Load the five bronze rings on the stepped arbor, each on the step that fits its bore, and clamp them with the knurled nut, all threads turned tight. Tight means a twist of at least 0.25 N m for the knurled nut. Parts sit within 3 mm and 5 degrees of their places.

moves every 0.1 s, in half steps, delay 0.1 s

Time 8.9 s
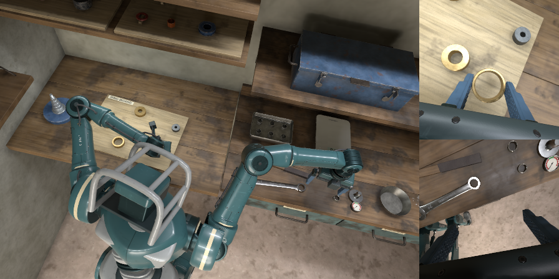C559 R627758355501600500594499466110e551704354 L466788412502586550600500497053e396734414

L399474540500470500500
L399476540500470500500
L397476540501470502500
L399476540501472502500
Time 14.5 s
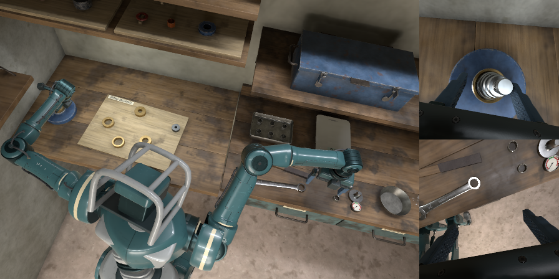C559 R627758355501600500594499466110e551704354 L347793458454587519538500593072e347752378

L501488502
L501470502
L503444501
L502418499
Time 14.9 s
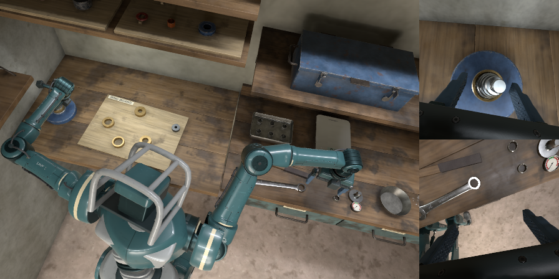C559 R627758355501600500594499466110e551704354 L347789458454587519538500593072e347752378

L504400499e511476513
L507392496e512472517
L528412484500504500500e509474510
L563452467499510498500e499492498
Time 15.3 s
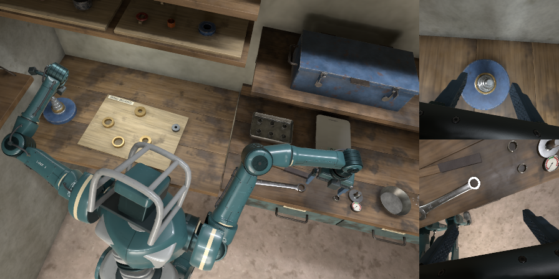C559 R627758355501600500594499466110e551704354 L348768457454587519539500592072e349747381

L588486454499516498500e496502493
L594512448498518501500
L596528447500518500500
L595538450499518498500
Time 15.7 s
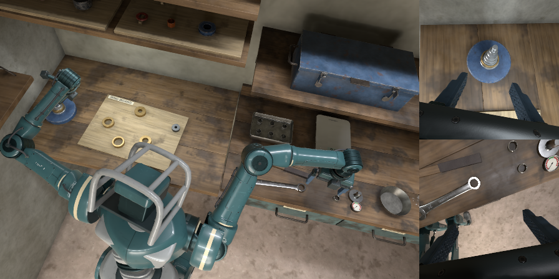C559 R627758355501600500594499466110e551704354 L366766448456587525549500587072e348747380

L593544450499518498500
L593546450497518499500
L593546450497518499500
L593546450499518498500
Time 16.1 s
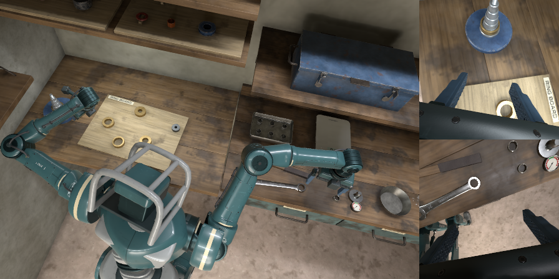C559 R627758355501600500594499466110e551704354 L386774437460586530560500580072e348748380

L593548450499516498500e520486529
L593548450499516498500e530480539
L593544450499518498500e539480546
L587542452497518499500
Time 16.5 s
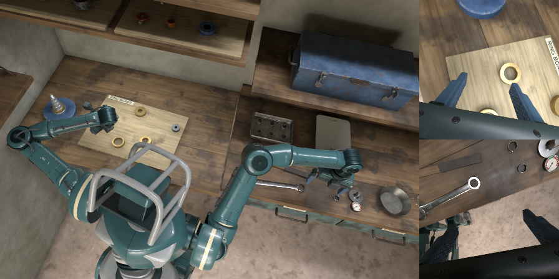C559 R627758355501600500594499466110e551704354 L405784427464586535570500572072e353745386

L572536462497514499500
L552528472499510498500
L530516482
L512506492
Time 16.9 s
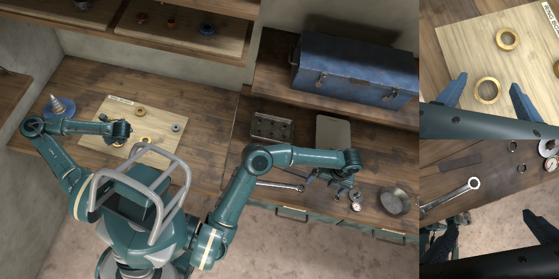C559 R627758355501600500594499466110e551704354 L418790419467586539576500565072e361743396

L504502499
hold
hold
L502516499
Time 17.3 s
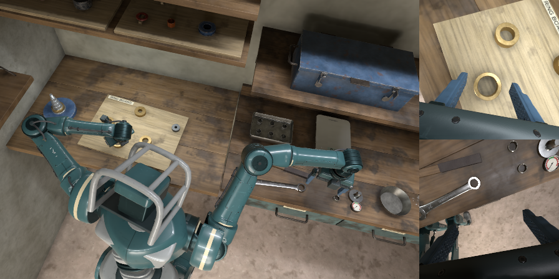C559 R627758355501600500594499466110e551704354 L419790419468587538576500565072e363742397

L504530499
L504536499
L504532499500502500460
L502522499500502500460
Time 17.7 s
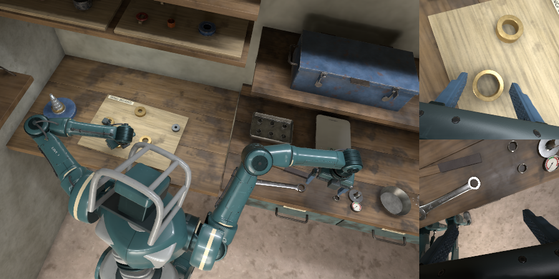C559 R627758355501600500594499466110e551704354 L420796419468587538576500565072e363744398

L500512500500500500460
L501504502500500500460
L500500500500500500460
L500500500500500500490
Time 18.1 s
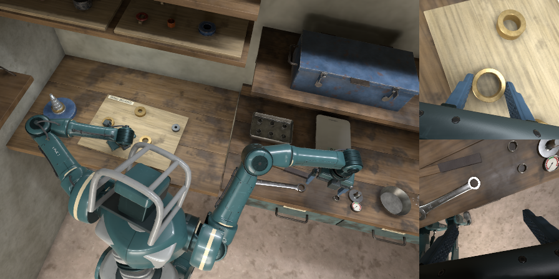C559 R627758355501600500594499466110e551704354 L420798419468586538576500565054e364745399

L500500500500500500490
L500500500500500500490
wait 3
L500482500
L497462503
L481442513500496500500
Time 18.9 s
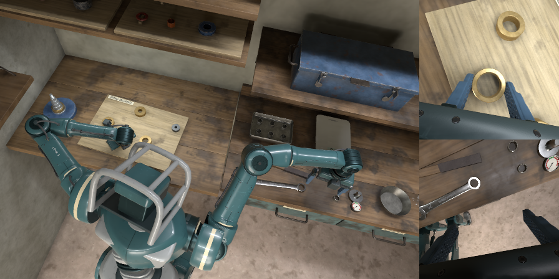C559 R627758355501600500594499466110e551704354 L420796419468587538576500565053e363745398

L461432521500492500500
L437440533500488500500e460494454
L420454544500484500500
L412462546501482502500
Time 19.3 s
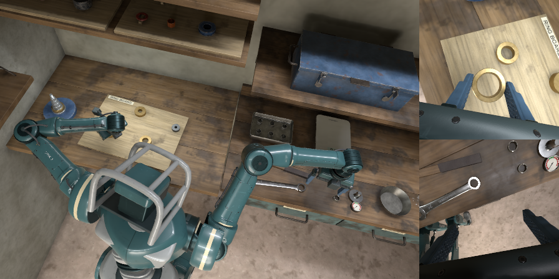C559 R627758355501600500594499466110e551704354 L410784424466587536572500569053e357743392

L410462547501484502500
L412460546501484502500
L413460548501484502500
L413462548501484502500
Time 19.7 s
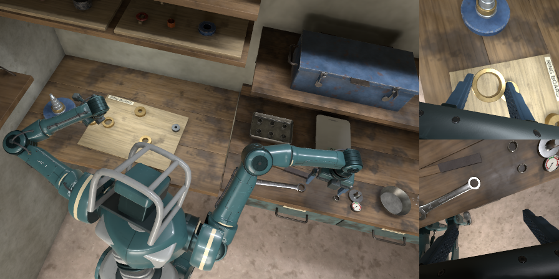C559 R627758355501600500594499466110e551704354 L391776434462587531563500578053e350747383

L413462548503482501500
L413462548503482501500
L413462548501484502500
L411470549501484502500e502490499
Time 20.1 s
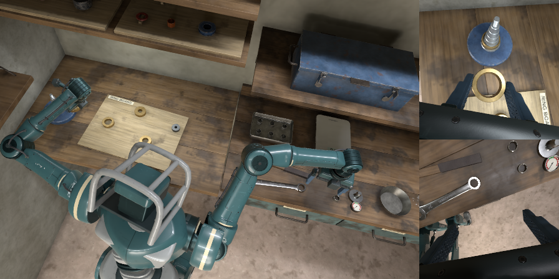C559 R627758355501600500594499466110e551704354 L372768444458587526553500585053e348748380

L411480550501484502500
L415490549503484501500
L424498544503486503500
L442502534501490504500
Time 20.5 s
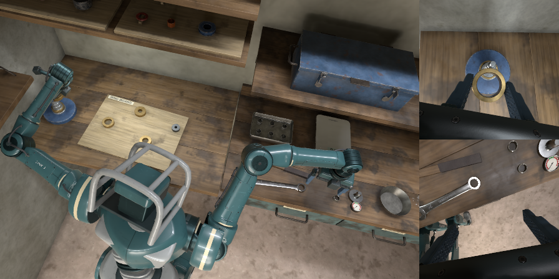C559 R627758355501600500594499466110e551704354 L354765454456587521542500591053e349746381

L463500523501494502500
L483500512
hold
hold
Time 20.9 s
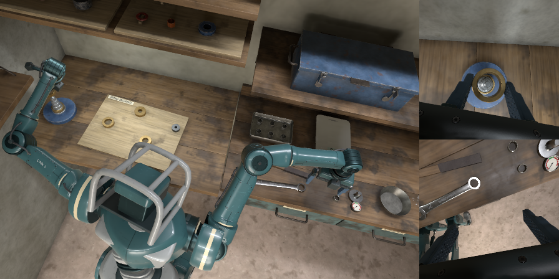C559 R627758355501600500594499466110e551704354 L347765458454587519539500592053e350745382

hold
L500516500
L500538500
L500562500
L502574499
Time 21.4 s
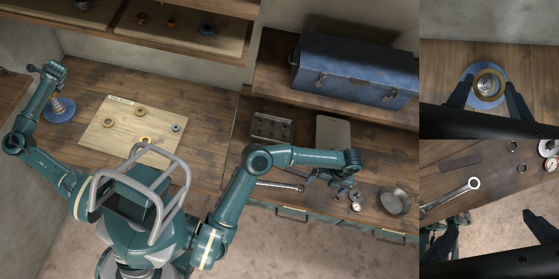C559 R627758355501600500594499466110e551704354 L347769458454587519539500592053e349747382

L502570499
L499554498
L500538500
L500526500
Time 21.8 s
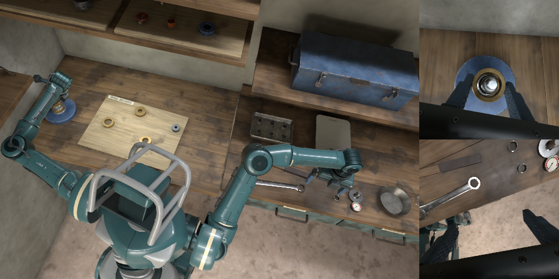C559 R627758355501600500594499466110e551704354 L347783458454587519539500592053e347750379

L500522500
L500518500
L500512500
hold
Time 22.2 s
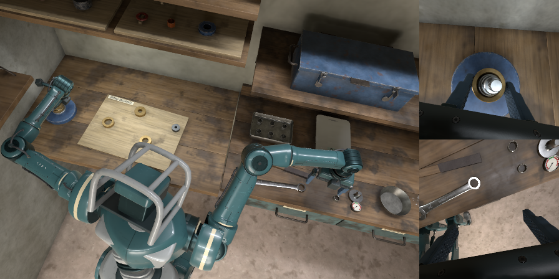C559 R627758355501600500594499466110e551704354 L347789458454587519538500592053e347751378

hold
L502500499500500500519
hold
L500500500
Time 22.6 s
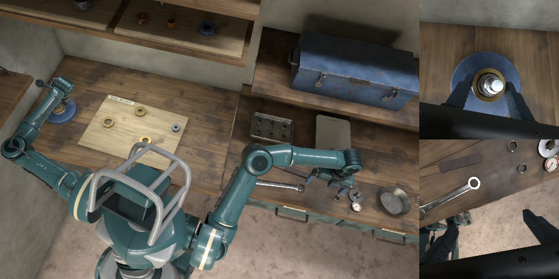C559 R627758355501600500594499466110e551704354 L347789458454587519538500592058e347751378

hold
L500490500
L500472500
L500446500
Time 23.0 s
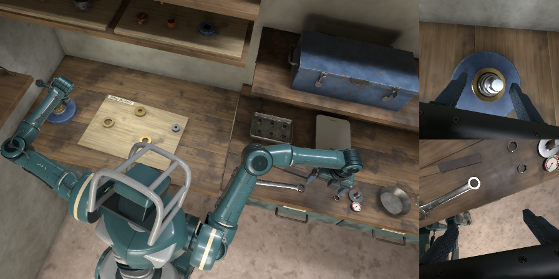C559 R627758355501600500594499466110e551704354 L347788458454587519538500592072e347751378

L500420500
L510406499e511474515
L528408495500504500500e515466518
L553432487500508500500e511476513
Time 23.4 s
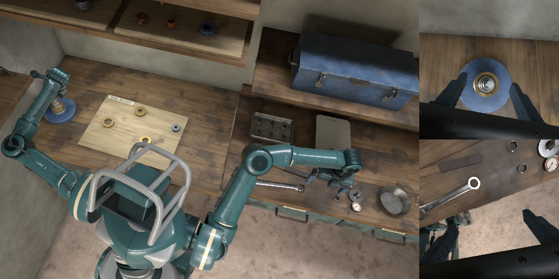C559 R627758355501600500594499466110e551704354 L348773458454587520539500592072e349748381

L582472479498514501500
L598508478498518501500
L602532477500520500500
L596546477499518498500
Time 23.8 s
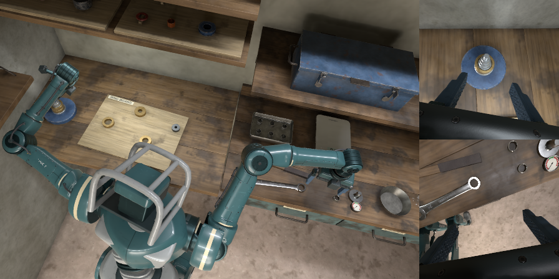C559 R627758355501600500594499466110e551704354 L363765454456587524548500588072e350745383

L594558477499518498500
L592562480499518498500
L590564479500518500500
L586562480500518500500e515492520
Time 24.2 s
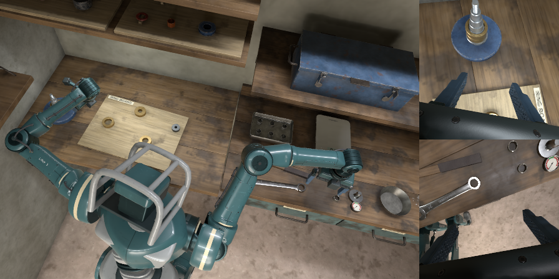C559 R627758355501600500594499466110e551704354 L383776450459587529559500581072e352746385

L582558481499518498500e518492523
L568546484499514498500
L549534488499510498500
L529520492500506500500
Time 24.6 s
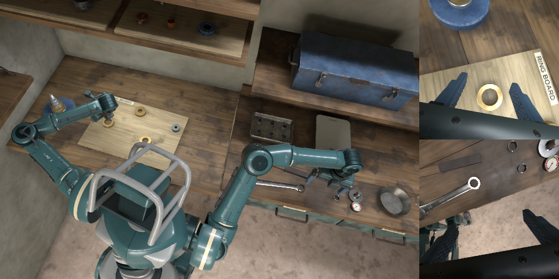C559 R627758355501600500594499466110e551704354 L400788446463586534568500573072e356745390

hold
hold
hold
hold
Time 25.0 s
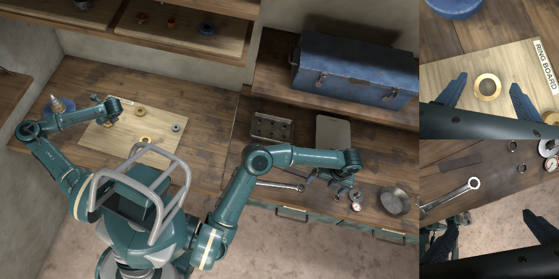C559 R627758355501600500594499466110e551704354 L404791445464586535570500571072e357745392

hold
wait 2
L502514499
L506528498
L506536498
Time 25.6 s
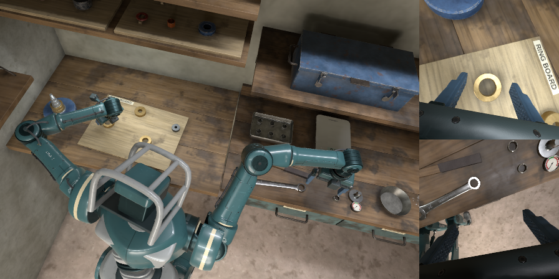C559 R627758355501600500594499466110e551704354 L404791445464586535570500572072e357745392

L504532499500502500460
L501522497500502500460
L499510498499500498460
L500504500499500498460
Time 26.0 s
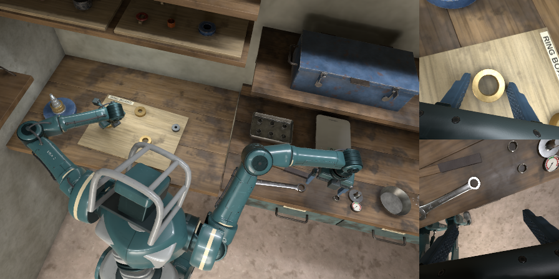C559 R627758355501600500594499466110e551704354 L405798444464586535570500571058e357747393

L498502501500500500490
L498502501500500500490
L500502500500500500490
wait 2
L500484500
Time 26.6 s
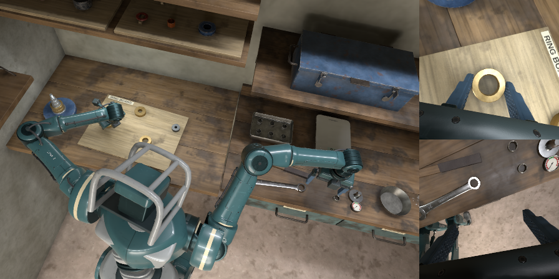C559 R627758355501600500594499466110e551704354 L405798444464587535570500571053e357747393

L496462501
L481436506500496500500
L461422511500490500500
L437428514500486500500
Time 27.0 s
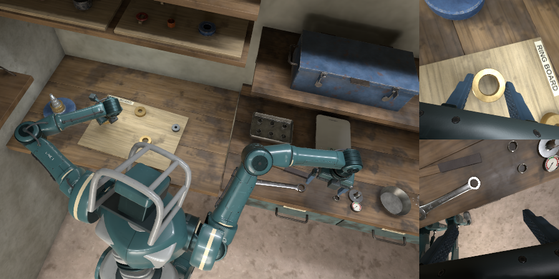C559 R627758355501600500594499466110e551704354 L402789445464587534569500572053e357746391

L418436521501484502500
L408442522501482502500
L408444522501482502500
L410444521500482500500
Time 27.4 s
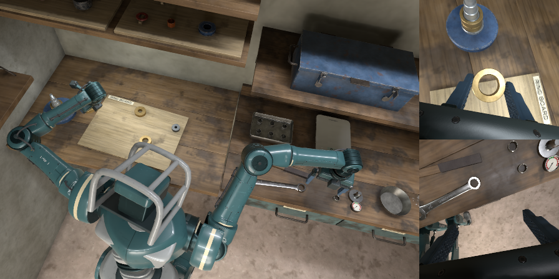C559 R627758355501600500594499466110e551704354 L385776449460587530560500580053e352746386

L410446521502482499500e491494484
L406454523501480502500e494492489
L403466524501480502500e495496491
L406484523501484502500e496502495
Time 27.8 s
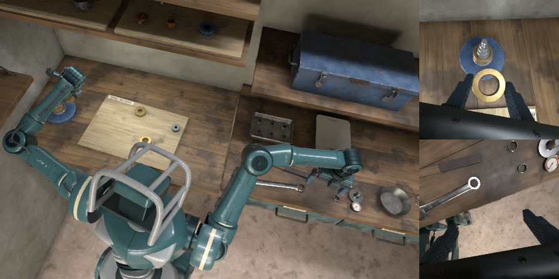C559 R627758355501600500594499466110e551704354 L365765454457587524548500588053e350745383

L412496521501486502500e496504493
L432502516501488502500e499500498
L456502513501492502500
L481500506
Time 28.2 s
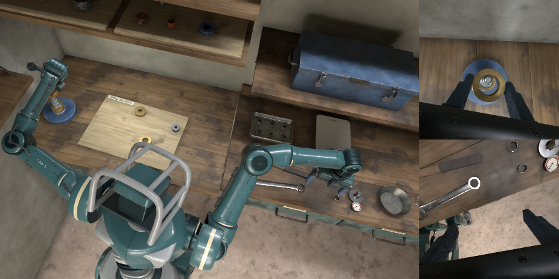C559 R627758355501600500594499466110e551704354 L348765458455587519539500592053e350745382

hold
hold
hold
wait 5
L502514499
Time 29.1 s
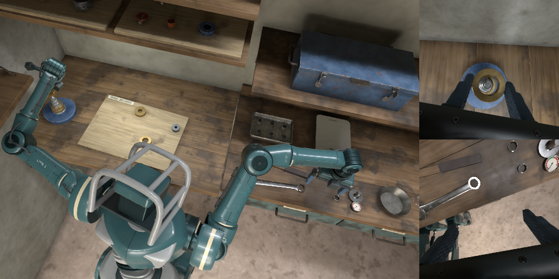C559 R627758355501600500594499466110e551704354 L347765458454587519539500592053e350745382

L502532499
L500552500
L500562500
L500556500
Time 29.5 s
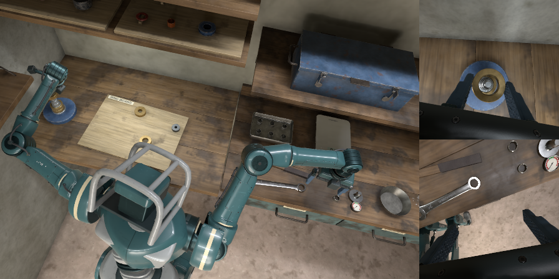C559 R627758355501600500594499466110e551704354 L347771458454587519539500592053e349747381

L500542500
L499528498
L502522499
L502518499
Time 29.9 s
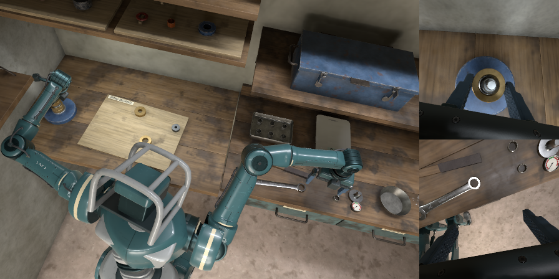C559 R627758355501600500594499466110e551704354 L347781458454587519539500592053e348749379

L500516500
L499510498
hold
L500500500
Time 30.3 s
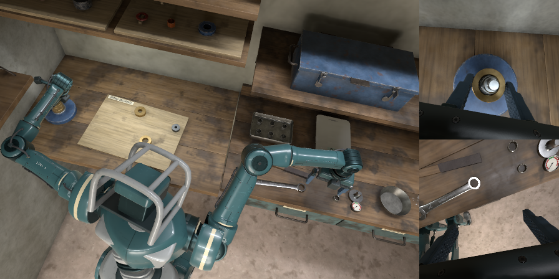C559 R627758355501600500594499466110e551704354 L347785458454587519539500592053e347750379

hold
L500500500500500500519
hold
hold
hold
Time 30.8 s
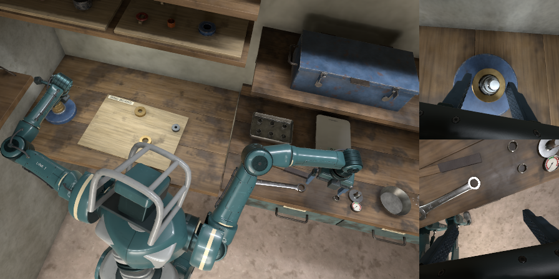C559 R627758355501600500594499466110e551704354 L347785458454587519539500592064e347750379

L500498500
L500482500
L500462500
L500436500
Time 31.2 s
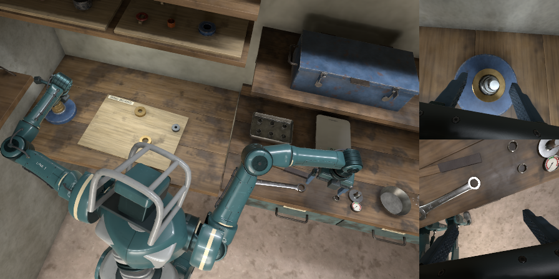C559 R627758355501600500594499466110e551704354 L347783458454587519539500592072e347750379

L506418500
L529422492500508500500
L555440482497516499500
L579470472497522497500
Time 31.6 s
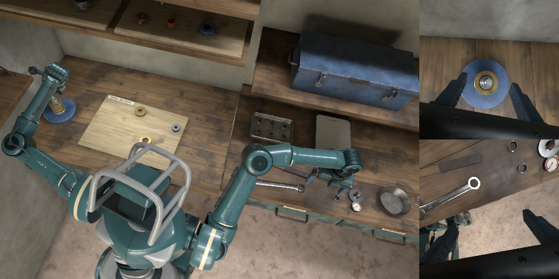C559 R627758355501600500594499466110e551704354 L349768458455587520541500591072e349747381

L594496467496526495500
L600514465497528497500e499496496
L601524467497530499500e499496498
L599528467499530498500e500498500
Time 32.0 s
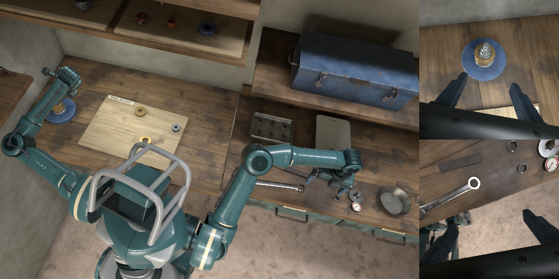C559 R627758355501600500594499466110e551704354 L368765451461588527557501582072e349746381

L599532467499530498500
L599532467502530499500
L598534465500530500500
L598534465499530498500
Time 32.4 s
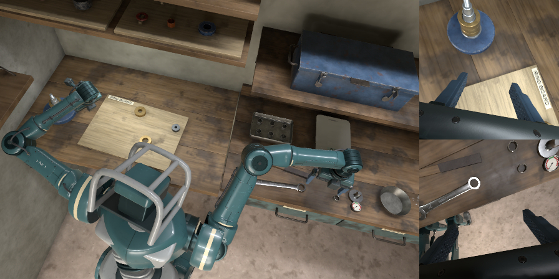C559 R627758355501600500594499466110e551704354 L389771444467588535574500568072e350746382

L599532467499530498500
L599530467501530497500
L600532465501530497500e533478535
L600532465500530500500
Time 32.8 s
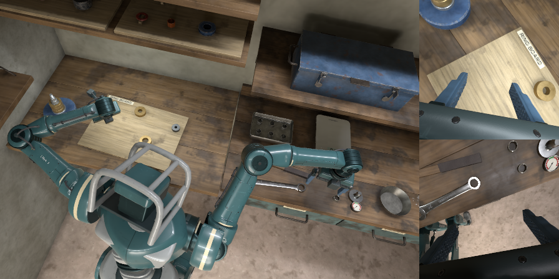C559 R627758355501600500594499466110e551704354 L410778437476587542587500550072e354744388

L598530465500530500500
L600532465500530500500
L598530465502530499500
L594528467501528497500e566484546
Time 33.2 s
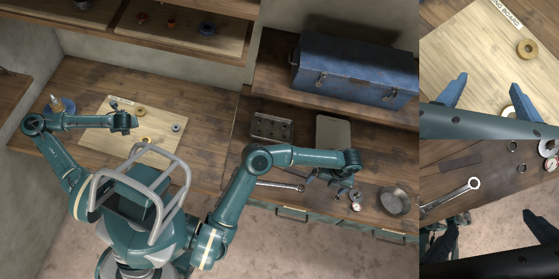C559 R627758355501600500594499466110e551704354 L431784429485587547595500530072e365739398

L585526470499526498500
L562518477500520500500
L541512484500512500500
L521506493499506498500
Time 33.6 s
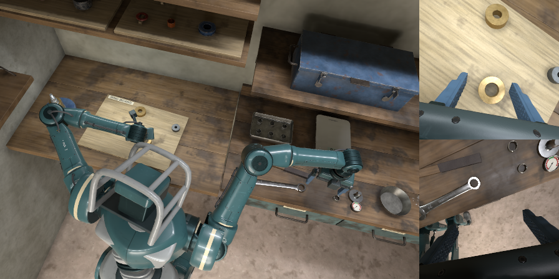C559 R627758355501600500594499466110e551704354 L448790423494587550599501512072e378737407

hold
hold
hold
hold
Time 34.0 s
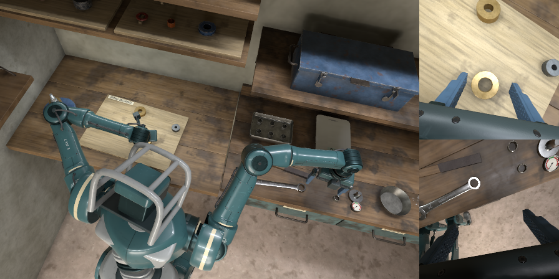C559 R627758355501600500594499466110e551704354 L451790422496587550600500509072e380737408

hold
L497514499
L495528497
L495536497
L497532499500500500460
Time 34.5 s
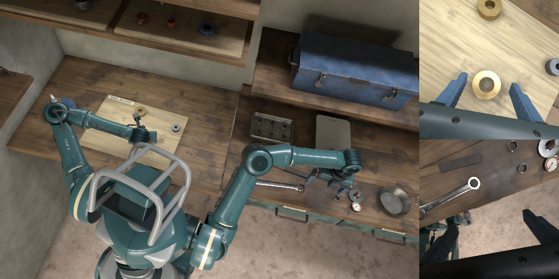C559 R627758355501600500594499466110e551704354 L450793422495587550600500509072e380738408

L500522500500500500460
L502510499500500500460
L500504500500500500460
L500502500500500500460
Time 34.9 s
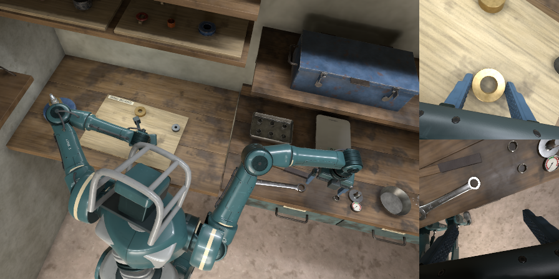C559 R627758355501600500594499466110e551704354 L450798422495587550600500510054e380741409

L500502500500500500490
L500502500500500500490
L500502500500500500490
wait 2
L500484500
L496464501
L478442509500494500500
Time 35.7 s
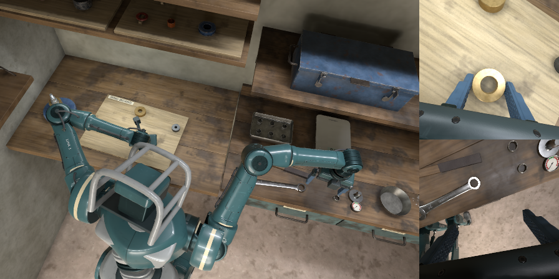C559 R627758355501600500594499466110e551704354 L450797421495587549600500509053e380740409

L453434518500486500500
L427444528500478500500e442488458
L410460534503472501500e434500452
L403470537501470502500e435510450
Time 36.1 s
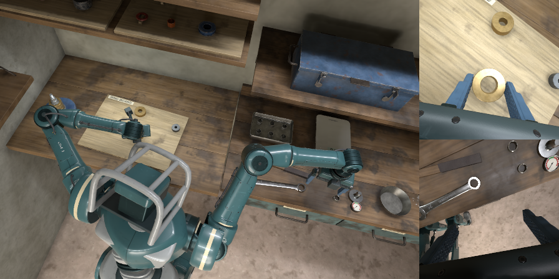C559 R627758355501600500594499466110e551704354 L441785425491587549598500519053e371737403

L400472535501470502500
L400470535500470500500
L400470535501470502500
L400470535501468502500
